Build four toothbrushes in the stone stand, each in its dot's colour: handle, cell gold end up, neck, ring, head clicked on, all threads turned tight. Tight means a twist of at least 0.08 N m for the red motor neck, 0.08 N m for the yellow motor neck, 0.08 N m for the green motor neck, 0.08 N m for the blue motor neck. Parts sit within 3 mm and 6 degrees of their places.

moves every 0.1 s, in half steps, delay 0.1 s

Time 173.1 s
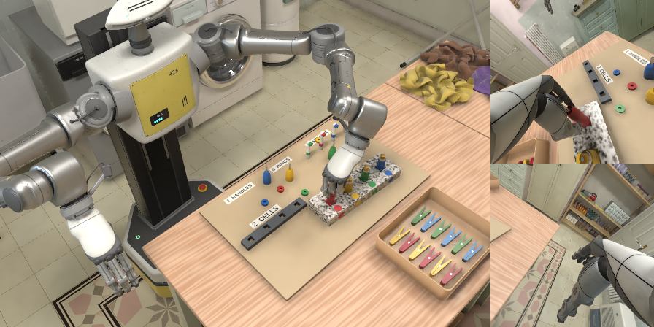C547 R416705375500600500557500418104t509490633i525612635m507613635r489613631e322682417 L544740448501600503558497582018t515474634i516425635m507453573r489455564e550687553

L498498506496404499500m500499504r500501505
L496498505496406499500e500486516
L497498503496400499500m500500502
L499500502497394497500
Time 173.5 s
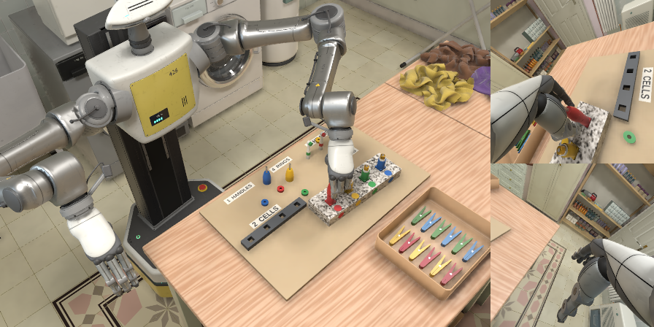C547 R416705375500600500557500418104t509490633i525612635m507613635r489613631e322683417 L544739449500600502491498600019t515474634i517424635m507453579r489456570e551679562

L499498502497392497500
L499496502498392499500
L499498502500392497500e474496412
L500498503501390498500
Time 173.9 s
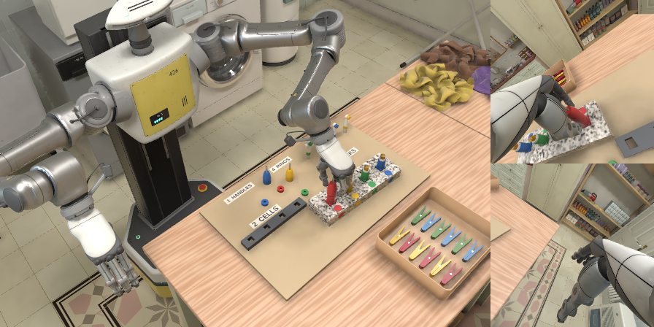C547 R416705375500600500557500418104t509490633i525612635m507613635r489613631e322683416 L544740449499600500425499566019t515474634i517424635m507453580r489456571e549680553

L500498503501390498500e460496400
L500496503501392498500e451488398
L497498503503392497500e436456399
L497496503504392498500e417428399
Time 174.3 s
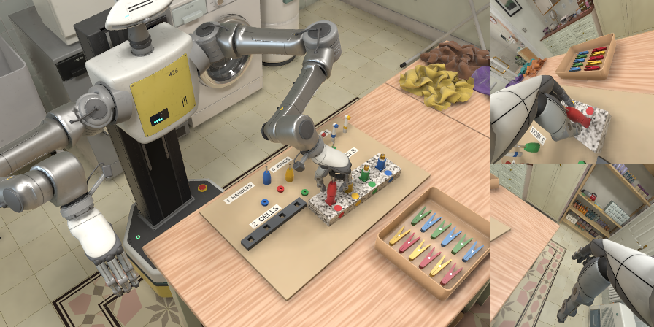C547 R416705375500600500557500418104t509490633i525612635m507613635r489613631e322683416 L544740449499600499400499495019t515474634i517424635m507453580r489456571e542678535

L499496504504392498500e404426399
L500496503501392498500m500499501e399446402
L500494503501392498500e396472405
L500494503501394498500e401502412
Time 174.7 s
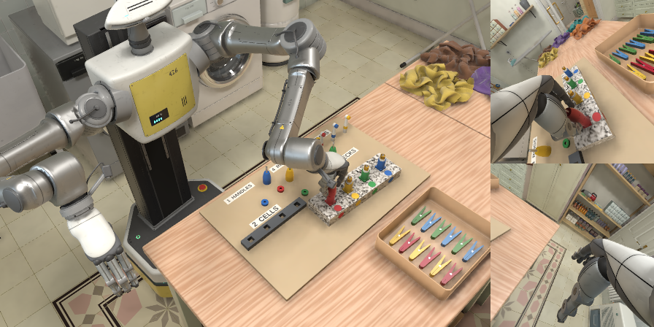C547 R416705374500600500557500418104t509490633i525612635m507613635r489613631e322682417 L544740449499600500432499427019t515474634i517424635m507453580r489456571e525665516

L499492502500404497500e428532426
L497496503501412498500e436554433
L499498504500438500500e446548443
L497496500500472500500
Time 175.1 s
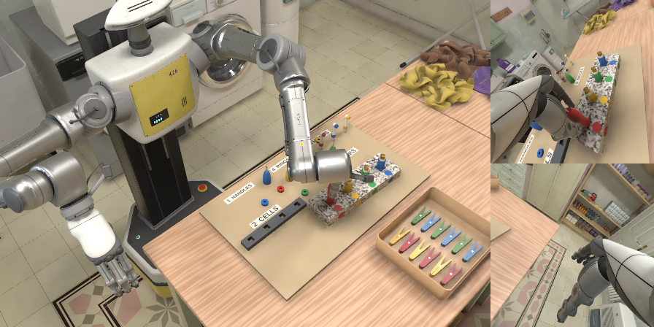C547 R416705375500600500557500418104t509490633i525612635m507613635r489613631e322683416 L544740449500600500496500400019t515474634i517424635m507453580r489456571e509667502

Lm500501500
hold
hold
hold
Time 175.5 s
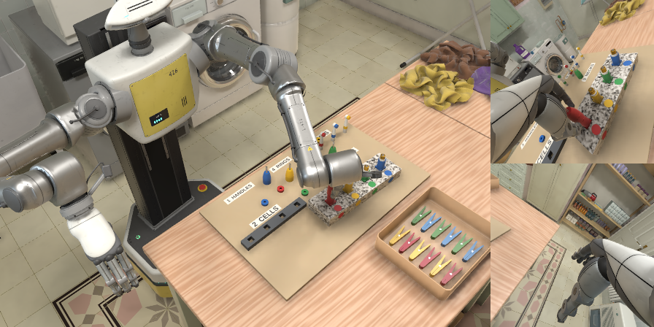C547 R416705375500600500557500418104t509490633i525612635m507613635r489613631e322682417 L544739449500600500508500400019t515474634i517424635m507453580r489456571e505670498

hold
L498500506
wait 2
Lt500501500
Lt501498500i500503500
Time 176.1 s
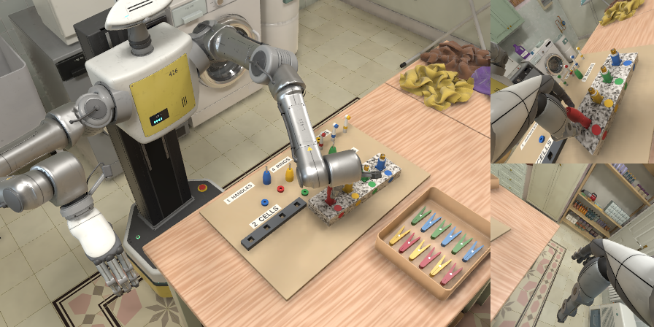C547 R416705375500600500557500418104t509490633i525612635m507613635r489613631e322682416 L543740449500600500508500400019t515474634i517424635m507453580r489456571e505670498

L499498504498504499500t501496500i500505500
hold
L499496504500506500500i500505500
L499498504500510500500t500497501i500505500
L499498504500520500500i500505500
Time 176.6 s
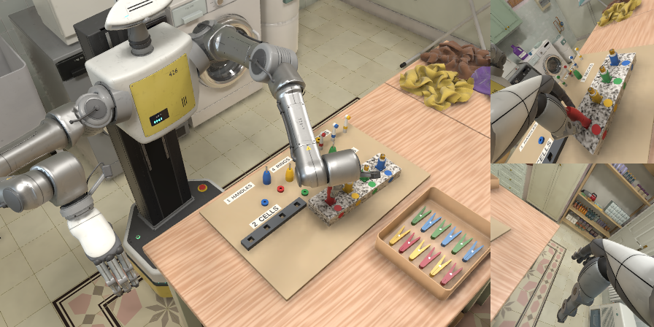C547 R416705375500600500557500418104t509490633i525612635m507613635r489613631e322682416 L543740449500600500505500400013t515471634i517429635m507453580r489456571e505669499

L500498503499554502500t500499500i500502500e490460510
L500498503500590500500t500494498i501507498m500500498r500500499
L501498506500610500500t501488496i502512496m500500496r500500497e503416544
L499498504498616499500t501486496i502514495e523422560
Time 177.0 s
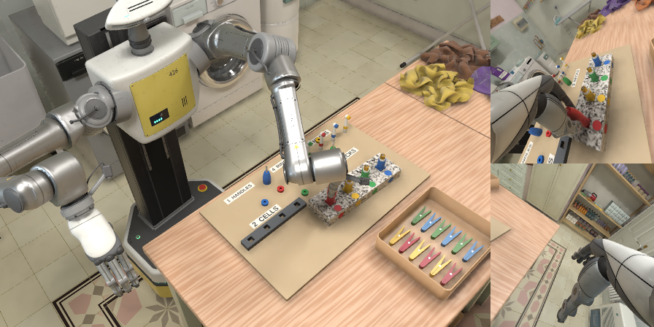C547 R416705374500600500557500418104t509490633i525612635m507613635r489613631e322682417 L544740449500600500469500405012t515470634i517431636m507453580r489456571e504659502

L500498503497616500500t501485496i502514496m500500496r500500497
L500498503499616502500t501485496m500500497r500500497e555452581
L499498502500616500500t501485496m500500497r500500497e578476594
L499498502497616500500t501485496m500500497r500499497e587494602
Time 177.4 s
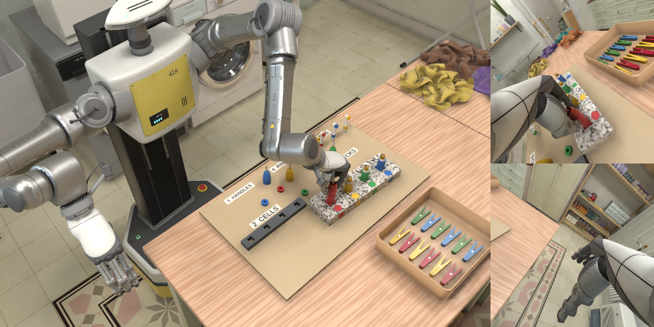C547 R416705375500600500557500418104t509490633i525612635m507613635r489613631e322682416 L544740449500600501409500458010t515470634i517433635m507453575r489456567e511644516

L497498503497616500500t501485496m500500497r500499497
L497498503499616502500t501485496m500500497r500499497e583520607
L497498503499616502500t501485496m500500497r500499497
L502498504497616503500t501486496m500500497
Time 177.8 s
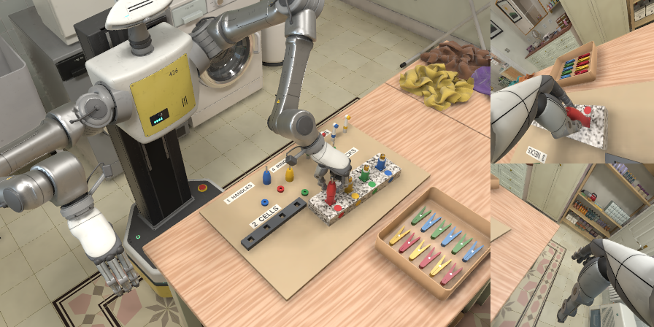C547 R416705375500600500557500418104t509490633i525612635m507613635r489613631e322683416 L543740449501600501408500539010t515469634i517432636m507453572r489455563e527644537

L501498506497608503500t501486496m500499497r500499499
L501498506497600503500t501486496
L502498504499588502500t501486496m500499499
L503498503499572502500t501486496e495494496
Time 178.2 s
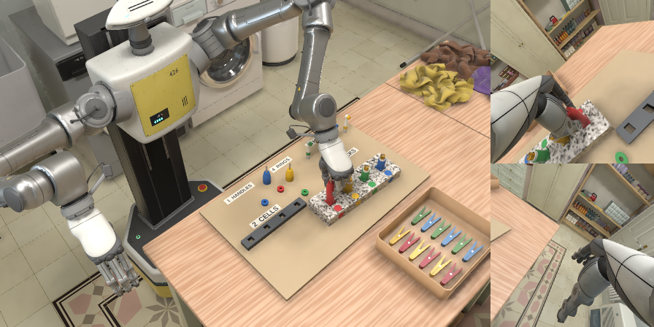C547 R416705375500600500557500418104t509490633i525612635m507613635r489613631e322683417 L543740449500600501462499592011t515469634i517432636m507452568r489454561e537648552

L503498500497560500500t501486496e522534508
L500498503499556502500t501486496e551582523
L501500506500562500500t501486496e561616524
L502500507500576500500t501486496
